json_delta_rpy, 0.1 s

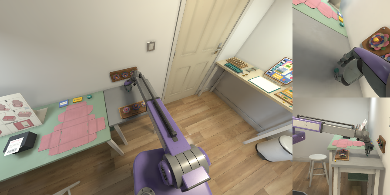R 814 240 35, 0 0 -100, 26 97 0, 27, tips 15 27 123, 24 68 123, 6 69 123, -9 32 78, -18 32 70. Base. Camera 32 160 816, 63 -10 -77, -15 -99 0

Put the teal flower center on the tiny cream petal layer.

{"arm": {"position": {"x": -0.6, "y": 0.2, "z": -4.1}, "grip": 0.28}}
